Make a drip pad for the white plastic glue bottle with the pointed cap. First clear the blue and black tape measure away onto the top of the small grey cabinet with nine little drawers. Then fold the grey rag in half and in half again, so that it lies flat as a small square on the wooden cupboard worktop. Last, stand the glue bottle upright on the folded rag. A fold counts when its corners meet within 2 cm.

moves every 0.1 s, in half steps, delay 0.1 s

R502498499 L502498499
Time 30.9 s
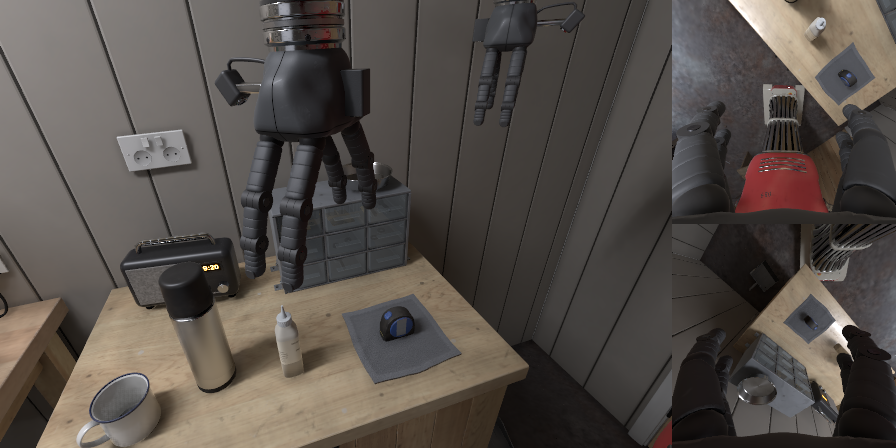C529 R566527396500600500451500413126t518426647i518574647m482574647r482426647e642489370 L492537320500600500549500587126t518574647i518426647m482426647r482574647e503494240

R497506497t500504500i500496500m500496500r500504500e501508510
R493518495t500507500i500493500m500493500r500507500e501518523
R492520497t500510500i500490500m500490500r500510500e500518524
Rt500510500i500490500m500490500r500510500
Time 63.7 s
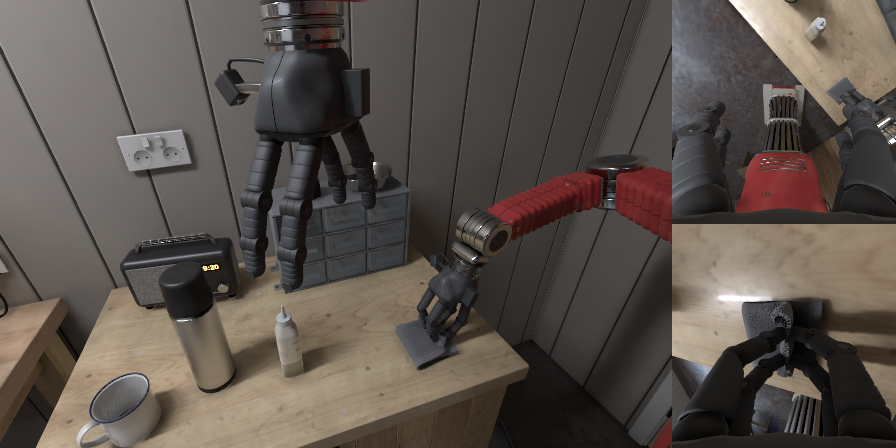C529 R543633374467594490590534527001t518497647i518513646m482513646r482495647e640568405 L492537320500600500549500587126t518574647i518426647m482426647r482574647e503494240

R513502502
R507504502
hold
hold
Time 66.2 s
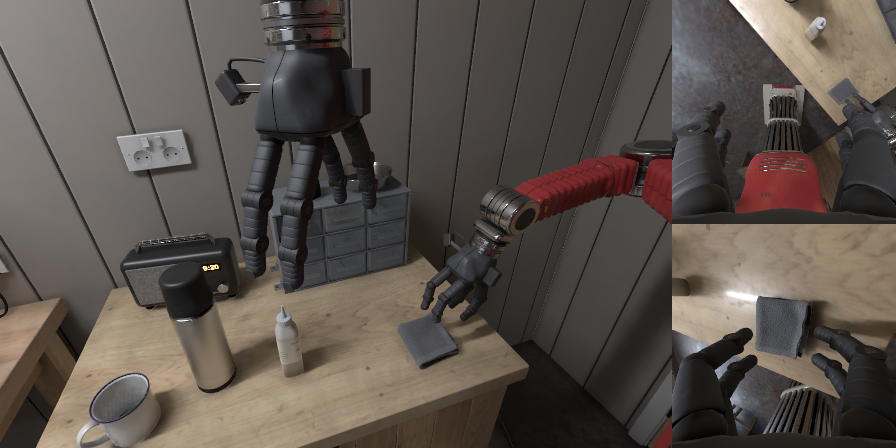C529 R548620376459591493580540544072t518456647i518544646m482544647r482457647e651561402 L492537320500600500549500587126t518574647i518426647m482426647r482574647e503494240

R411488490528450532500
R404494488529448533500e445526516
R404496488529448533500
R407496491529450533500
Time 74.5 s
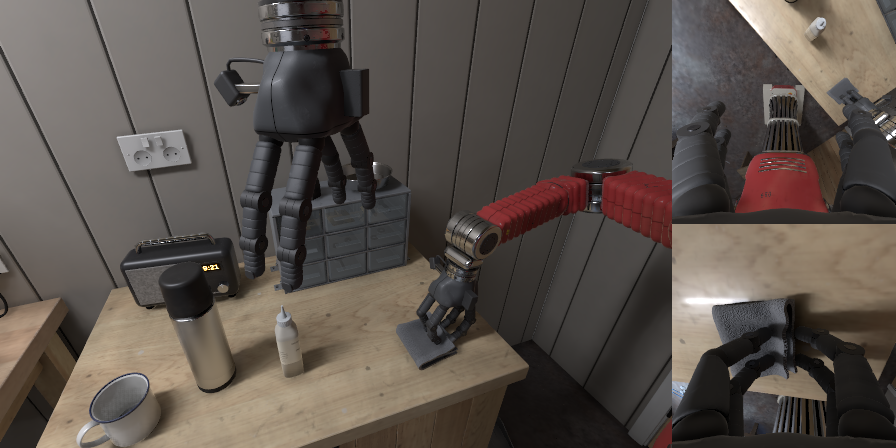C529 R548636375484599496594517528029t519477646i518522646m482522646r482479646e634570406 L492537320500600500549500587126t518574647i518426647m482426647r482574647e502494240

R508500501498500510500r500501500
R508500501499500508500t500506499i500492498m500492498r500509498
R506500500498500504500t500511496i500485495m500485495r500516495
R503498500498500501500t500512497i500483495m500483495r500517495
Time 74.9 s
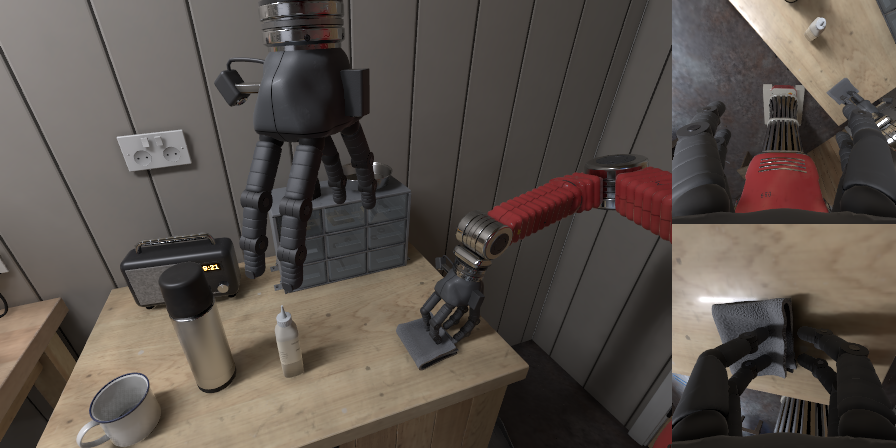C529 R549637375477597494593524528029t519477646i518522646m482523646r482478646e640568405 L492537320500600500549500587126t518574647i518426647m482426647r482574647e502494240

Rt500506498i500491498m500491498r500509498
Rt500501501i500499501m500499501r500501501
Ri500503502m500502502r500499501
Rt500499501i500504502m500503502r500498501
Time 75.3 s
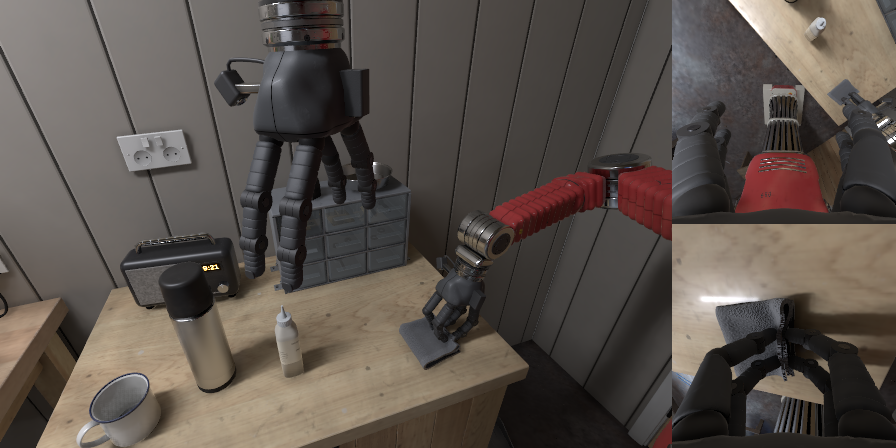C529 R550637375476597493593525528008t519486644i518509643m482511643r482489643e641568405 L492537320500600500549500587126t518574647i518426647m482426647r482574647e502494240

Ri500503502r500498502
Rt500499501m500502501
Rt500498501i500502501m500502501r500498501
hold
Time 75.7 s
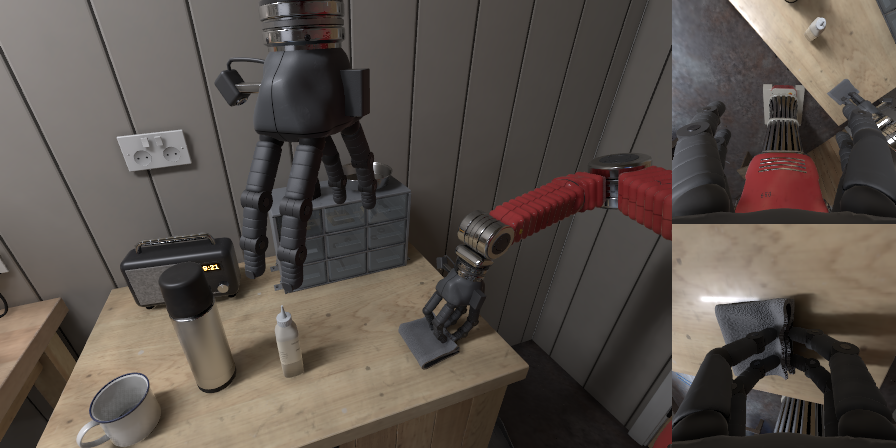C529 R550637375476597493593525528013t519485645i518514645m482515645r482487645e641568405 L492537320500600500549500587126t518574647i518426647m482426647r482574647e502494240

Rt500492501i500509501m500508501r500491501
Rt500493501r500491501
hold
hold
hold
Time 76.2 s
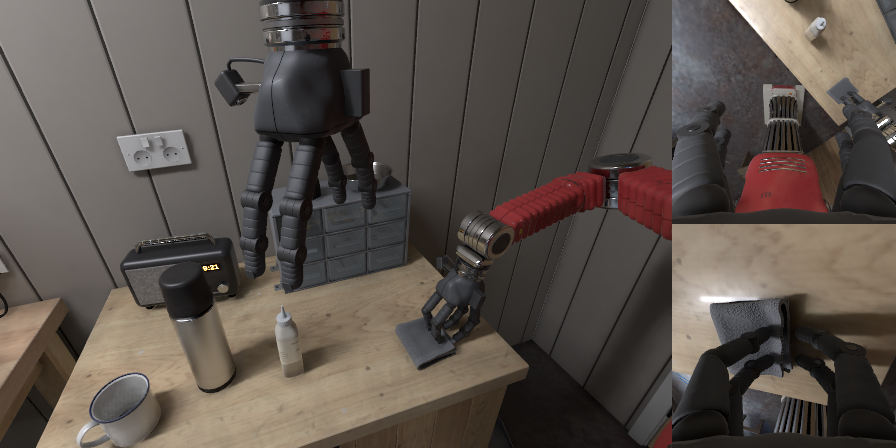C529 R550637375476597493593525528028t519478646i518522646m482522646r482479646e641568405 L492537320500600500549500587126t518574647i518426647m482426647r482574647e502494240

hold
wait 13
R502498499498500507500
R503498500496500514500
R507496499494500518500
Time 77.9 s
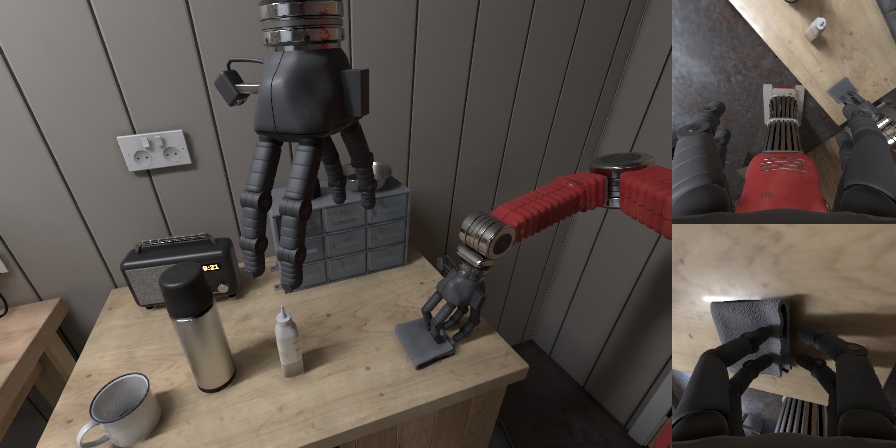C529 R549637375473596492592528527029t519477646i518523647m482522646r482478646e642567405 L492537320500600500549500587126t518574647i518426647m482426647r482574647e502494240

R509496495494500521500
R508496491494500518500
R505498488496500511500
R504498489498500507500
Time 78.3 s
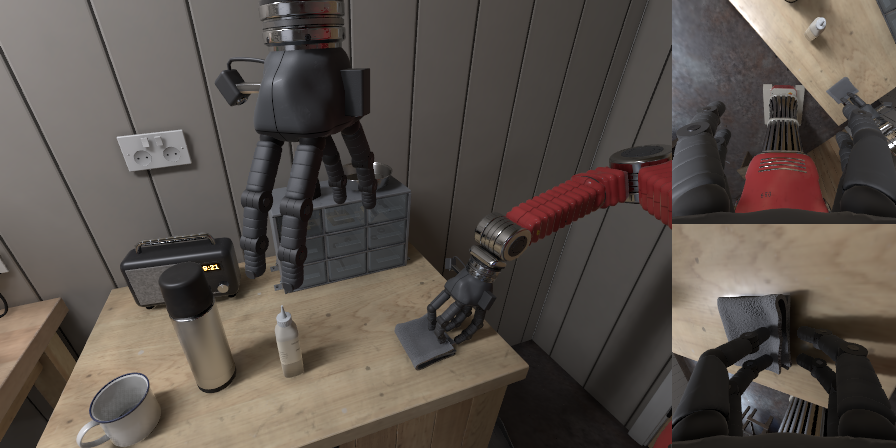C529 R550637374462592489588540526029t519477646i518523647m482523646r482478646e649564403 L492537320500600500549500587126t518574647i518426647m482426647r482574647e502494240

hold
hold
hold
R497498500
R494498500498500501500
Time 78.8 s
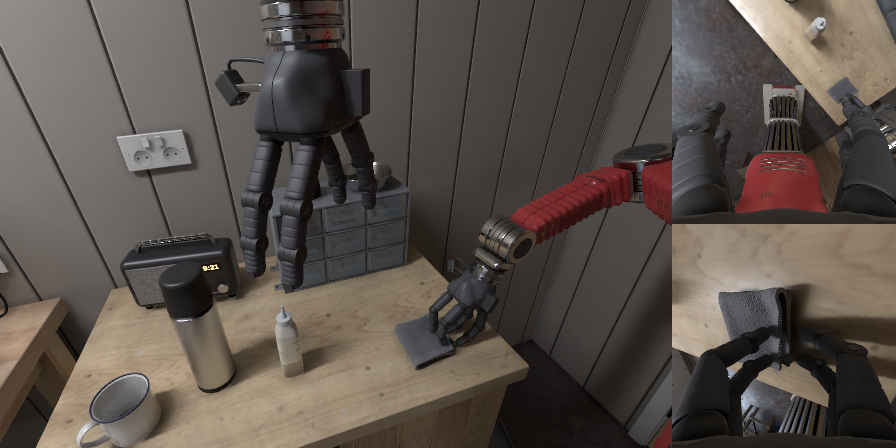C529 R551637373460591488587542526029t519477646i518523647m482523646r482478646e651563402 L492537320500600500549500587126t518574647i518426647m482426647r482574647e502494240

R493498498
R493498498500500500500
R492494497505500490500
R490490495506500479500
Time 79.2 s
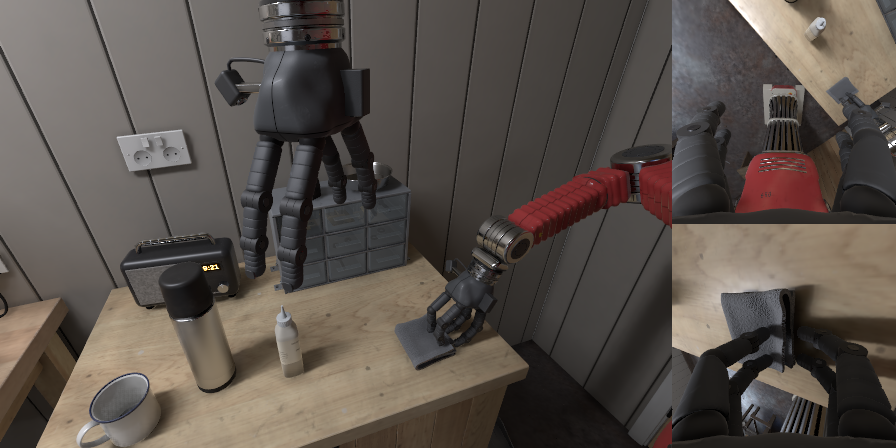C529 R549637373459591488587542526029t519477646i518523647m482523646r482478646e650564402 L492537320500600500549500587126t518574647i518426647m482426647r482574647e502494240

R489490496508500472500
R489492496509500468500
R489492496511500467500
R490492495509500468500e417522511
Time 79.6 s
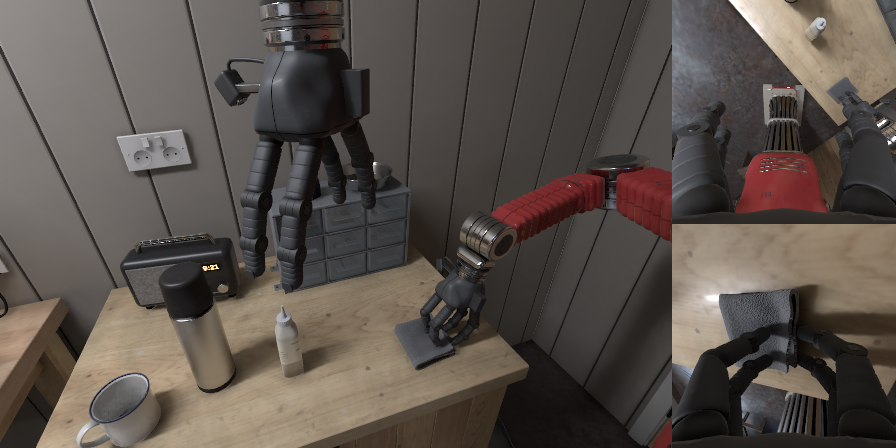C529 R547636373476597493593525527029t519477646i518523647m482523646r482478646e638569406 L492537320500600500549500587126t518574647i518426647m482426647r482574647e502494240

R495494497507500478500e443510507
hold
hold
hold
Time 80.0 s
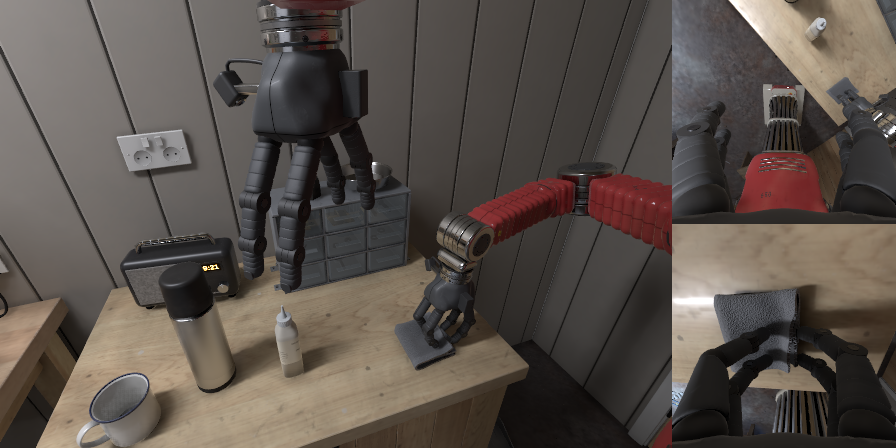C529 R546635372491600498596509528029t519477646i518523647m482523646r482478646e626572407 L492537320500600500549500587126t518574647i518426647m482426647r482574647e503494240

hold
R502500499503500492500t500503500i500497500m500497500r500503500
R502500499506500482500t500505500i500495500m500496500r500504500
R499500498504500483500m500496500r500504500
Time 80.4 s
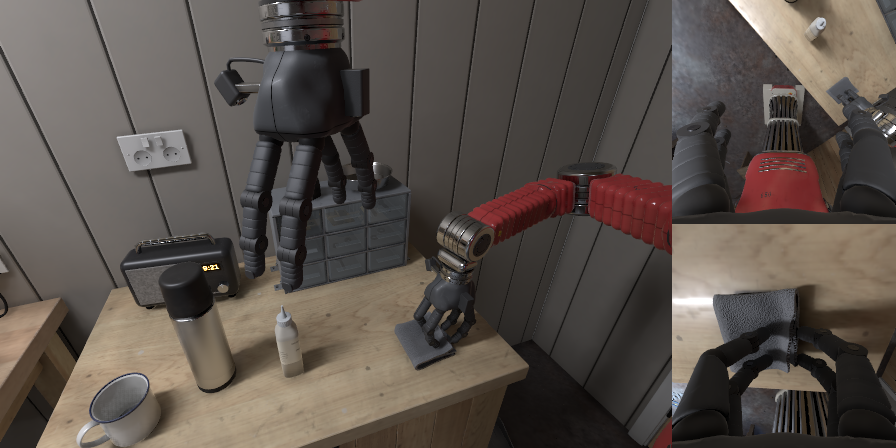C529 R547635372493600498596507528029t519478646i518522647m482522646r482478646e625572407 L492537320500600500549500587126t518574647i518426647m482426647r482574647e503494240

R496498498502500490500t500505500i500495500m500496500r500505500
R496498498502500496500t500505500i500495500m500496500r500505500
R496498498502500496500t500505500i500495500m500496500
R495498497t500505500i500495500m500496500r500505500
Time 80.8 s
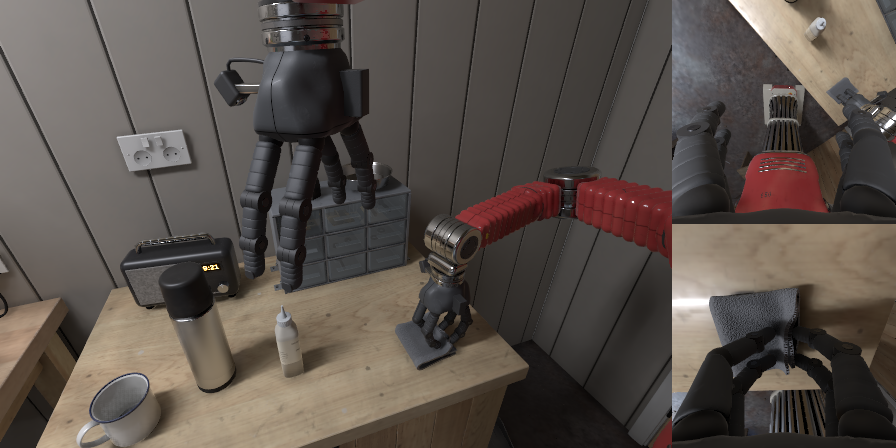C529 R546635372502600501596498528016t519484647i518516647m482517646r482483646e619574407 L492537320500600500549500587126t518574647i518426647m482426647r482574647e503494240

R493496495t500505500i500495500m500496500r500505500
R495496497502500499500t500505500i500495500m500496500r500505500
R496496498t500505500i500495500m500496500r500505500
R496498498t500505500i500494500m500495500r500505500
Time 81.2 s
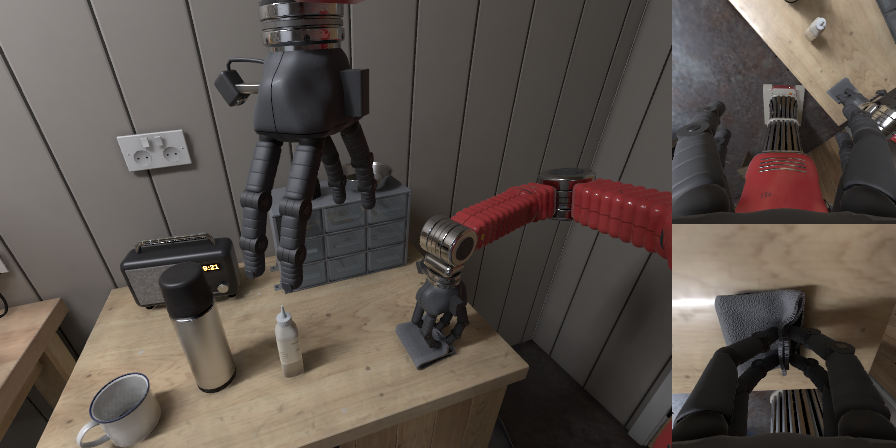C529 R545635371503600501596497528006t519490647i518512647m482513646r482489647e617574407 L492537320500600500549500587126t518574647i518426647m482426647r482574647e503494240

R499498498t500506499i500493499m500495500r500505500
Rt500507499i500492499m500494500r500506500
Rt500503498i500496498m500493499r500507499
Rm500492499r500508499
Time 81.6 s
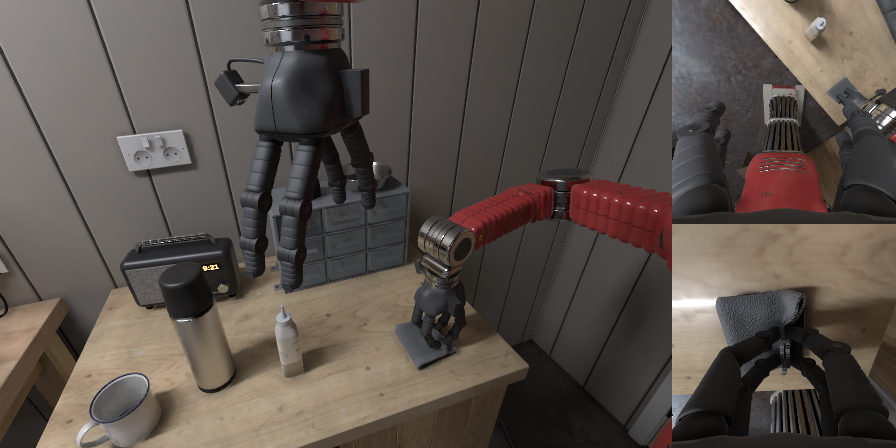C529 R544635371504600501596496528004t518491648i518511649m482511648r482491648e616574407 L492537320500600500549500587126t518574647i518426647m482426647r482574647e503494240

Rt500505498i500493497m500494498r500506498
Rt500515494i500480491m500481491r500519490
Rt500523489i500468483m500469482r500530482
R499490498498500501500t500527484i500462476m500463475r500537475
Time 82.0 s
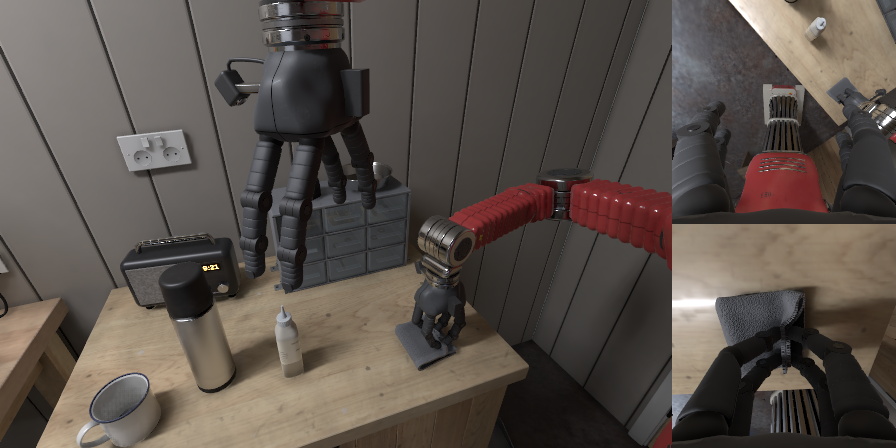C529 R544635371503600501596496528002t518493648i518511648m482510648r482492648e616574407 L492537320500600500549500587126t518574647i518426647m482426647r482574647e503494240

R492474497498500504500m500464476
R479456494r500536476
R465442488
R452442484502500496500
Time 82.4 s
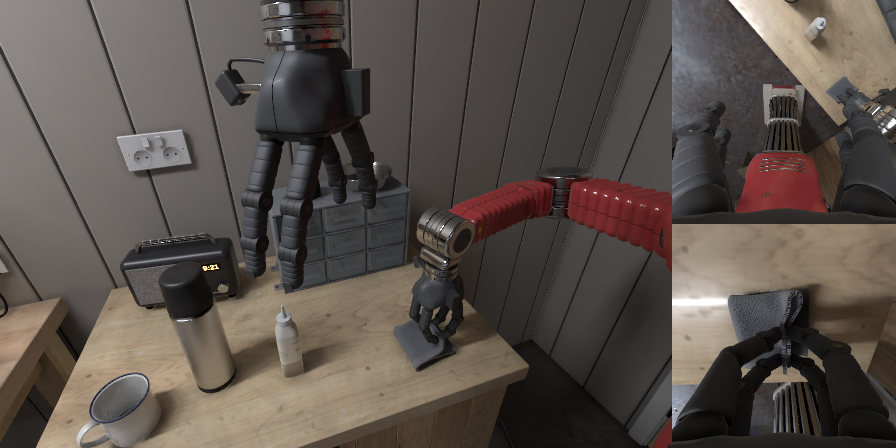C529 R541630371502600501596498528001t518493647i518510648m482510648r482492648e615573407 L492537320500600500549500587126t518574647i518426647m482426647r482574647e503494240

R438448480504500489500
R427466476505500485500
R420482474506500482500e380480472
R421504473506500482500e387466468
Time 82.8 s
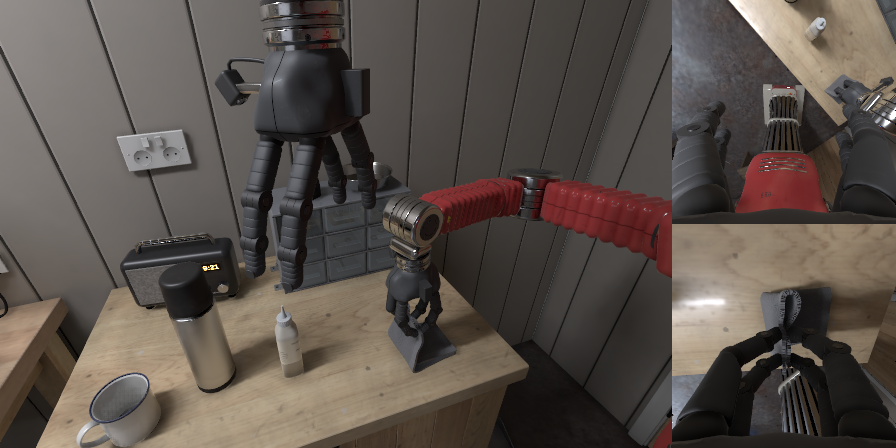C529 R528621367509600503595490528001t518493647i518510648m482510648r482492648e597572405 L492537320500600500549500587126t518574647i518426647m482426647r482574647e503494240

R428520478507500483500e399468463
R442532482505500485500e422488465
R456534486504500489500
R468536491502500493500
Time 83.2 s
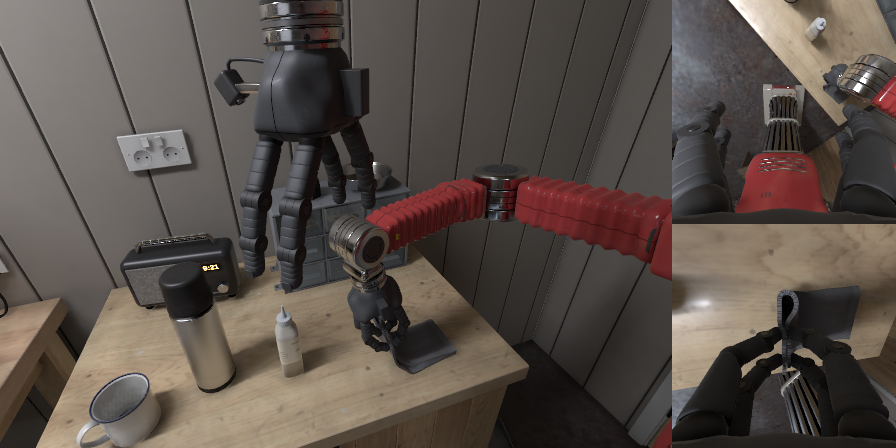C529 R515626363522597506593477528001t518493647i518511648m482510648r482493648e576567398 L492537320500600500549500587126t518574647i518426647m482426647r482574647e503494240

R475536493502500496500i500462476
R479534491502500496500
R483526493503500497500
R489516496502500499500
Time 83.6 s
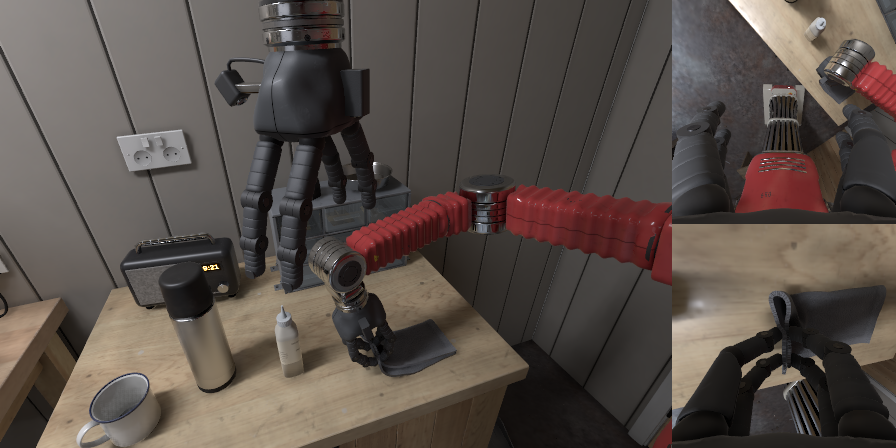C529 R509633361526596507592473528001t518493647i518511648m482510648r482493648e568570393 L492537320500600500549500587126t518574647i518426647m482426647r482574647e503494240

hold
hold
R502496499
hold
hold
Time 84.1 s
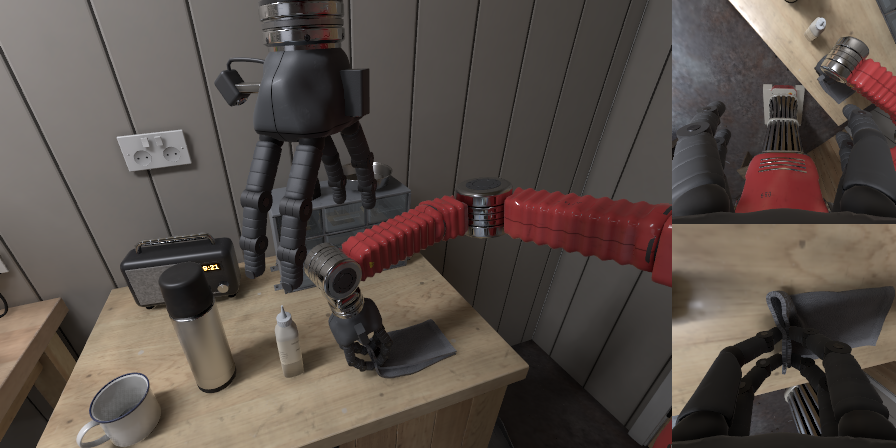C529 R508635361526596508592473527001t518493647i518511648m482510648r482493648e567571391 L492537320500600500549500587126t518574647i518426647m482426647r482574647e502494240

Rt500509494i500480490m500483491r500516491
Rt500492498i500506499m500506499r500494499
Rt500491498
Rt500489500i500506499m500506499r500494499
Rt500485501i500507499m500506499r500494499
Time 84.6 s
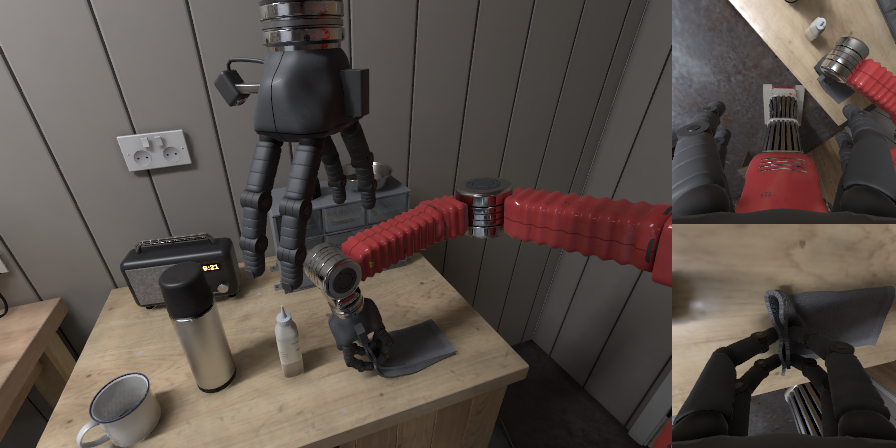C529 R508635361526596508592473527009t518487645i518513647m482513647r482489647e567571391 L492537320500600500549500587126t518574647i518426647m482426647r482574647e502494240

Rt500486501i500507500m500507500r500493500
Ri500508500m500508500r500492500
Ri500509500m500509500r500491500
Rt500499500i500509500m500509500r500491500
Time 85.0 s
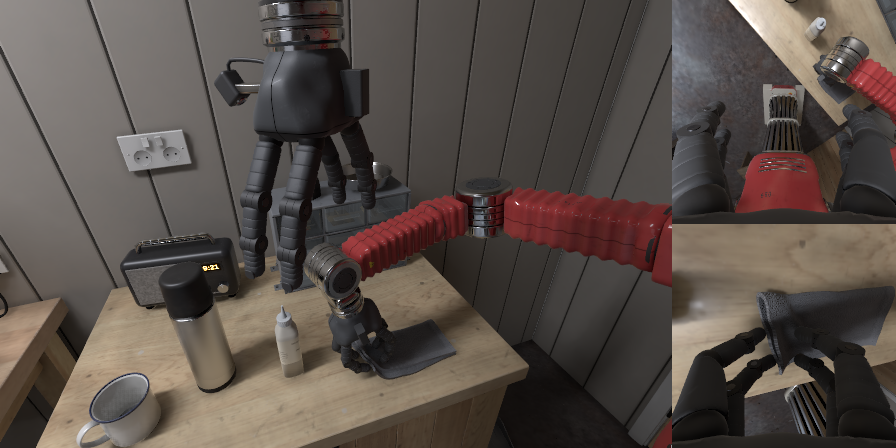C529 R508635361526596508592473527034t518471646i518521646m482521646r482482646e567571391 L492537320500600500549500587126t518574647i518426647m482426647r482574647e502494240

Rm500506500r500491500
hold
hold
hold
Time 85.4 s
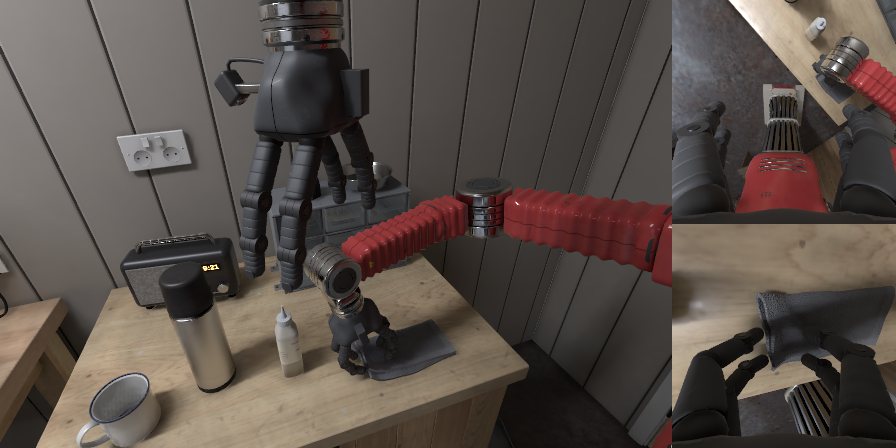C529 R508635361526596508592473527043t518470646i518529646m482529646r482472646e567571391 L492537320500600500549500587126t518574647i518426647m482426647r482574647e502494240

hold
hold
hold
hold
R499480498t500503500i500498500m500497500r500502500
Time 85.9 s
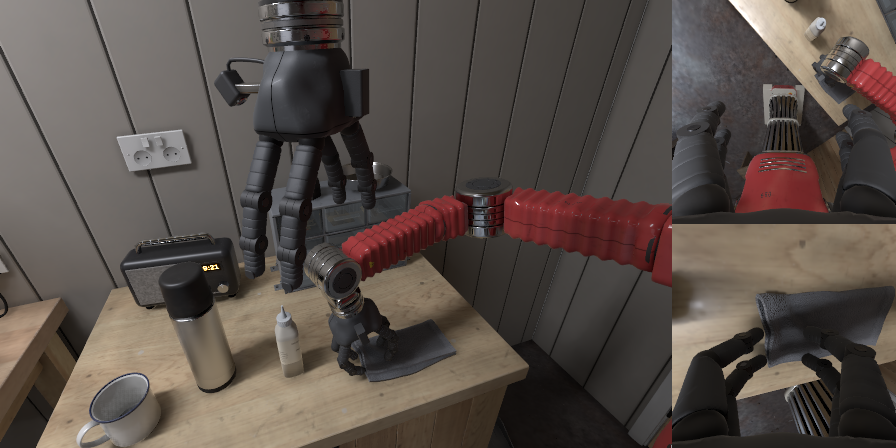C529 R508635361526596508592473527043t518470646i518530646m482529646r482470646e567571391 L492537320500600500549500587126t518574647i518426647m482426647r482574647e502494240

R499462498t500505500i500496500m500495500r500504500e497470503
R513446502500500506500e514452517
R535444510498500510500t500505500i500496500m500495500r500504500
R564456521494500518500t500504500i500496500m500496500r500504500
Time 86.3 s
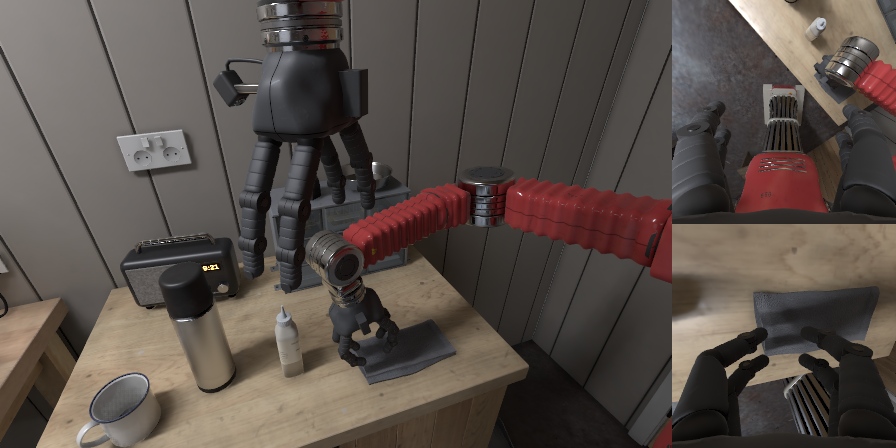C529 R509627361524597508593475528035t518475646i518526646m482525646r482474646e567566393 L492537320500600500549500587126t518574647i518426647m482426647r482574647e503494240

R587476530493500522500i500496500r500504500
R600492535491500523500t500501500i500500501m500499500r500500501
R598500534491500523500t500505499i500494499m500493498r500506499
R593508531493500525500t500501500i500499500m500499500r500501500
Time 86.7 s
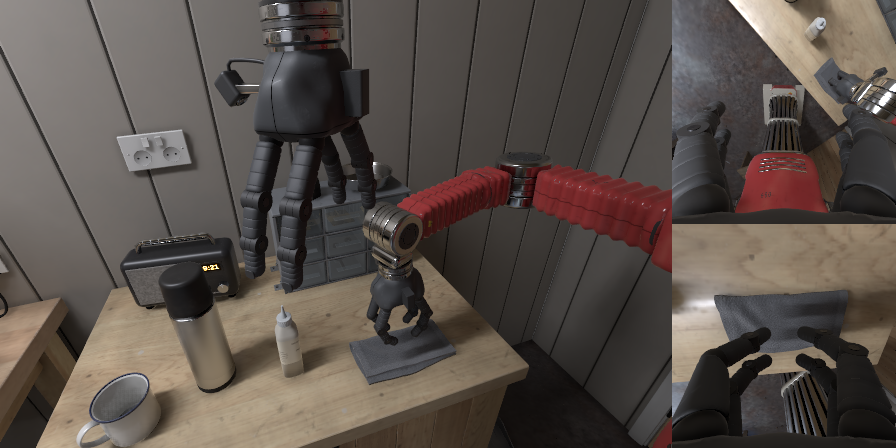C529 R526624367508600503595491529029t518478646i518523647m482522646r482477647e589563404 L492537320500600500549500587126t518574647i518426647m482426647r482574647e502494240

R589514529493500522500t500501500i500497500m500498500r500503500
R580518528493500519500t500498501i500500501m500502501r500500501
R569518525494500518500m500502501
R548512516496500514500
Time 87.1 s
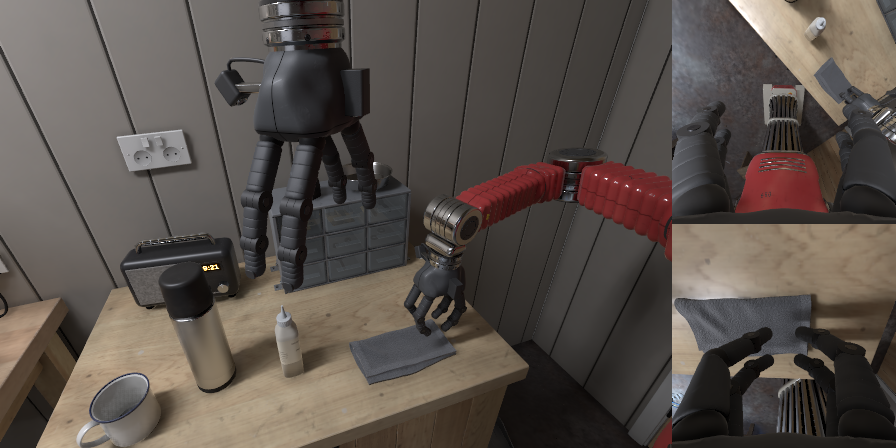C529 R543627373492600498596508529025t518480647i518521647m482520646r482479647e619564408 L492537320500600500549500587126t518574647i518426647m482426647r482574647e502494240

R532508509497500508500
R514502504498500504500
R507500502
hold
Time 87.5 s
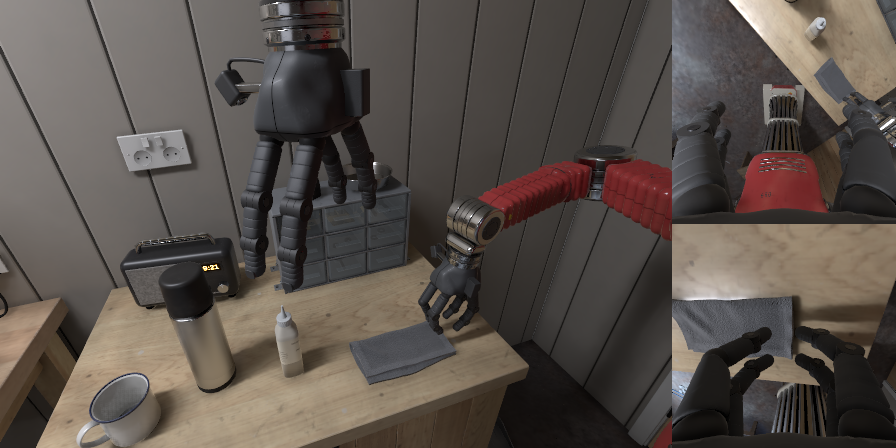C529 R548629375486599496595514528026t518479647i518521647m482521647r482479647e632564407 L492537320500600500549500587126t518574647i518426647m482426647r482574647e502494240

hold
R494518500t500501500i500499500m500499500r500501500
R489538499
R489544499
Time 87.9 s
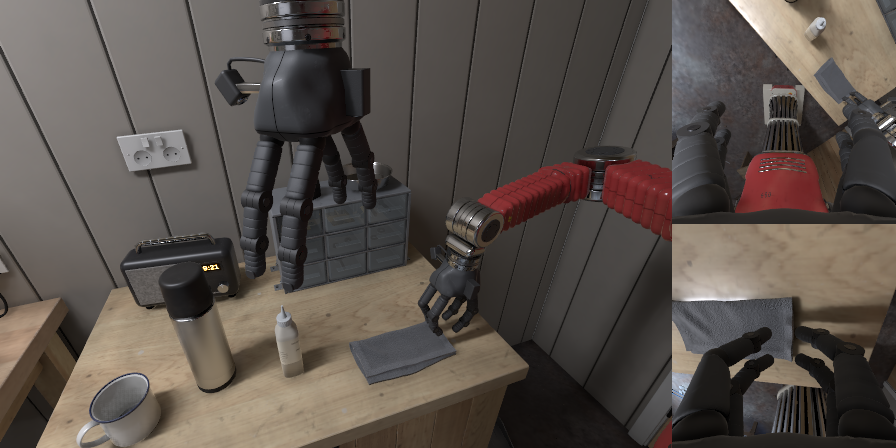C529 R548631375486599496595514528025t518479647i518520647m482521647r482480647e632564407 L492537320500600500549500587126t518574647i518426647m482426647r482574647e502494240

R493538501
R497528500
R500520500
R502510499
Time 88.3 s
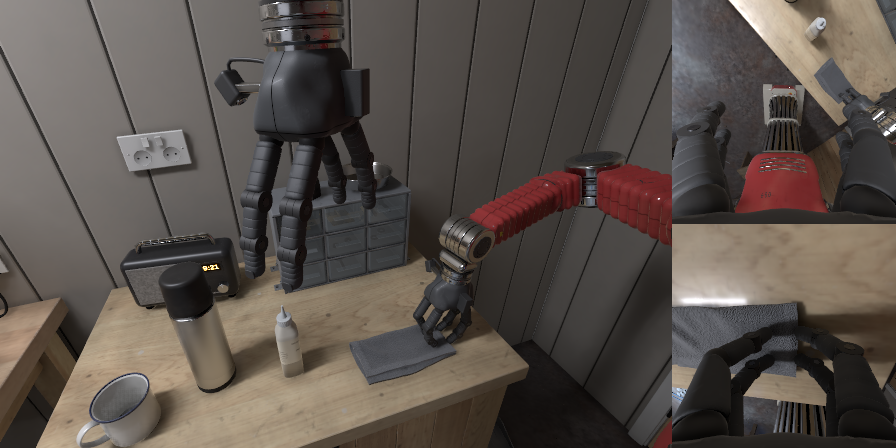C529 R546639375487599496595514528024t518480647i518520647m482520647r482480647e630567407 L492537320500600500549500587126t518574647i518426647m482426647r482574647e502494240

hold
Ri500501500
Rr500499500
Rt500502500i500499500m500499500r500502500
Rt500506500i500496500m500496500r500505500
hold
Rt500506500i500496501m500496501r500505500
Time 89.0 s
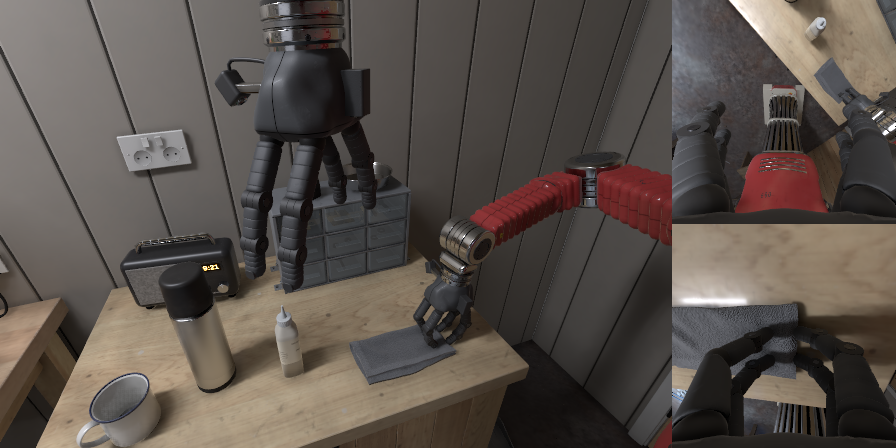C529 R546639375486599496595514528020t518482647i518518646m482518646r482481647e630567407 L492537320500600500549500587126t518574647i518426647m482426647r482574647e502494240

Rt500506500i500496501m500496501r500505500
Rt500506499i500495500m500496500r500506500
Rt500507499i500494500m500495500r500506500
Rt500502499i500494499m500494499r500506499
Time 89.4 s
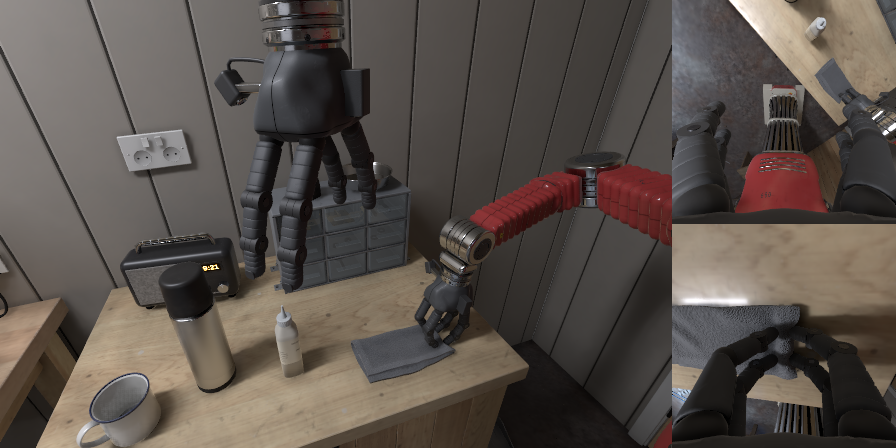C529 R546639375486599496595515528011t518487647i518514647m482514647r482485647e630567407 L492537320500600500549500587126t518574647i518426647m482426647r482574647e502494240

Ri500493499m500494500r500502499
Ri500492499m500494499
Rm500493499
Ri500497499m500493499r500502500
Rt500502499m500493499r500502499
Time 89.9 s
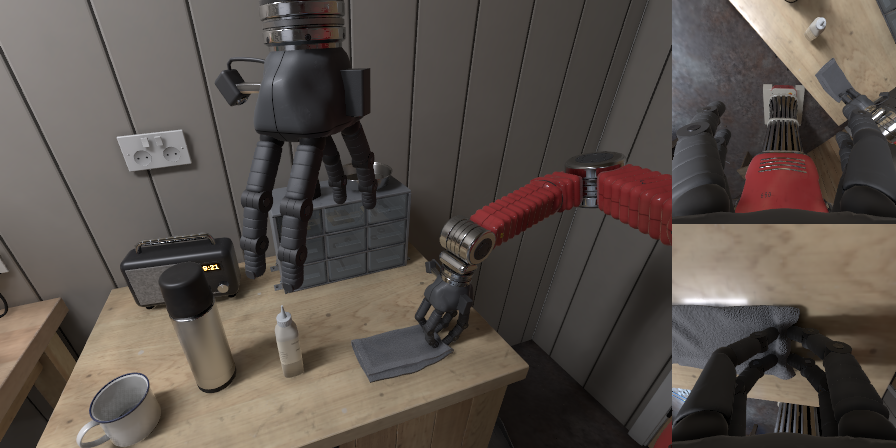C529 R546639375486599497595515528008t518487647i518510648m482509648r482484647e630567407 L492537320500600500549500587126t518574647i518426647m482426647r482574647e502494240

Rt500506498i500490496m500492496r500508497
Rt500515494i500477489m500479489r500521491
Rt500523488i500466480m500469480r500532483
R502500499500500497500t500524487i500464477m500467478r500535480
R497486497502500493500m500471481r500534481
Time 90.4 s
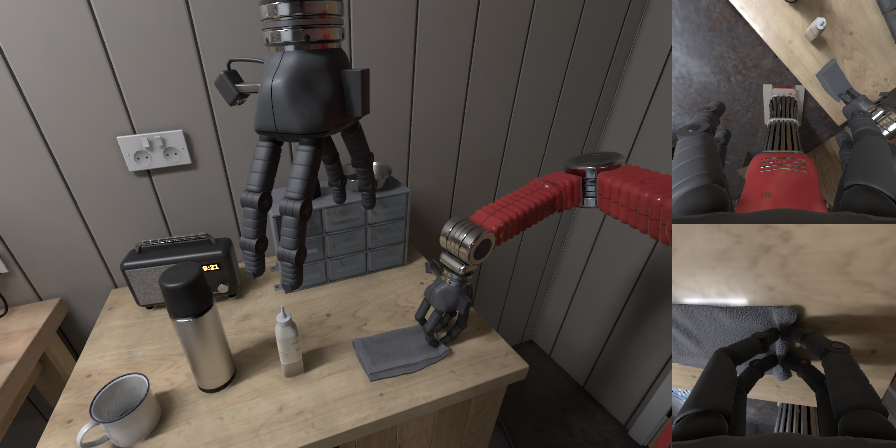C529 R546639375486599496595515528003t518489646i518509647m482504645r482486646e630567407 L492537320500600500549500587126t518574647i518426647m482426647r482574647e502494240

R490466495504500486500
R481444493504500480500t501522488
R471430491507500478500
R457428487509500474500
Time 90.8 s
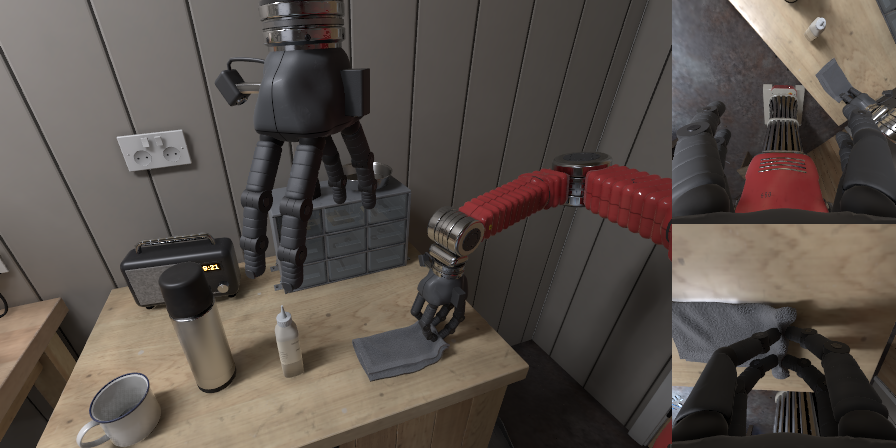C529 R544632374496600499596504528003t518490646i518509647m482504645r482486646e623567408 L492537320500600500549500587126t518574647i518426647m482426647r482574647e502494240

R445432482509500471500
R431446478508500469500
R421466476509500471500e358482467
R415492473509500474500e363472458
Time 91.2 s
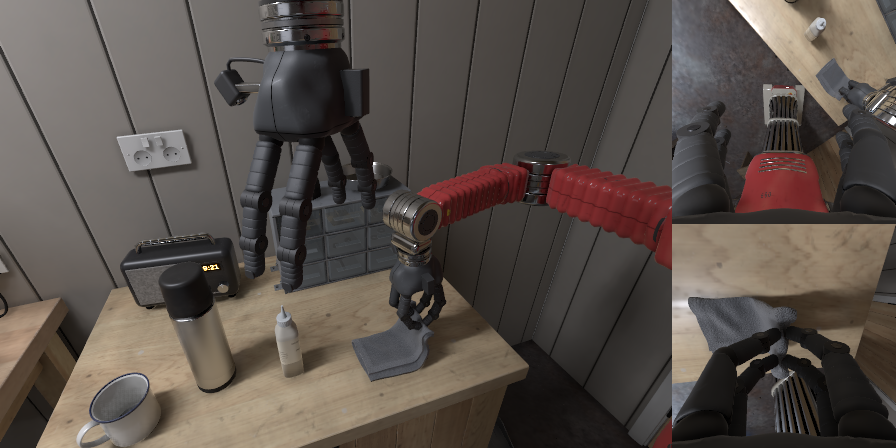C529 R532620371516599504594483528003t518490645i518509648m482504645r482487646e599564407 L492537320500600500549500587126t518574647i518426647m482426647r482574647e502494240

R418514473509500477500e375466450
R429530477507500483500e400476452
R445542482504500489500e428500459
R463546487
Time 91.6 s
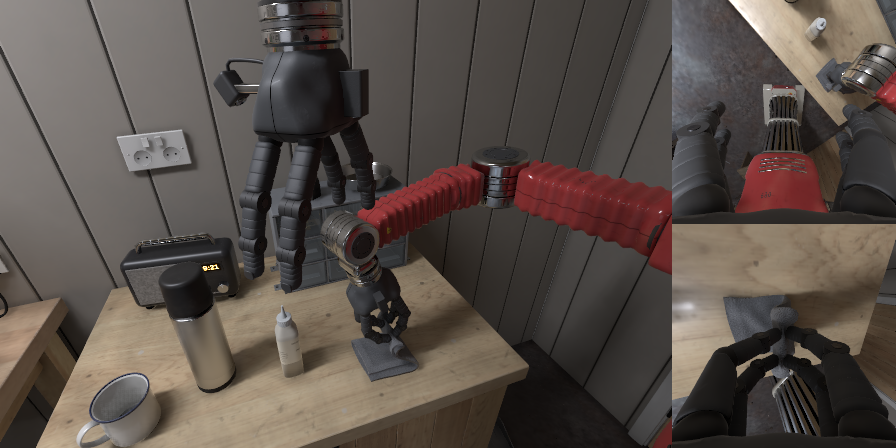C529 R517624366531595509591468527003t518491645i518509648m482504645r482487646e574558397 L492537320500600500549500587126t518574647i518426647m482426647r482574647e502494240

R475542493502500499500
R486534496
R492528497
R497514497
